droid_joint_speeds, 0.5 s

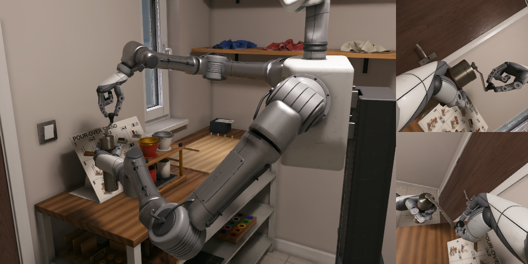R joints 79 45 -60 93 75 -67 25, 746 -70 1259, -2 0 -100, 76 64 -2, 7, tips 16 36 133, 17 70 135, 7 48 68, -11 47 60. L joints 34 32 -40 100 139 18 -5, 715 -1 1162, 34 -93 16, -93 -35 -10, 0, tips 18 -41 121, 22 -45 100, 6 -34 92, -9 -29 81. Torso joints 891. Base. Camera 35 1105 1564, 30 -91 -27, -95 -31 -1

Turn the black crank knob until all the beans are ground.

[-0.10, 0.21, 0.05, 0.93, -0.22, -0.21, 0.72, 1.00, 0.000, 0.000, 0.000, 0.002, -0.002, 0.000, 0.000, 0.000, 0.000, 0.000, 0.000, 0.000, 0.00, 0.00, 0.01, -0.01, 0.00, -0.01, 0.01, 1.00, -0.001, 0.003, 0.002, 0.000, 0.000, 0.000, 0.000, 0.000, 0.000, 0.000, 0.000, 0.000, 0.000, 0.000, 0.000, 0.000]
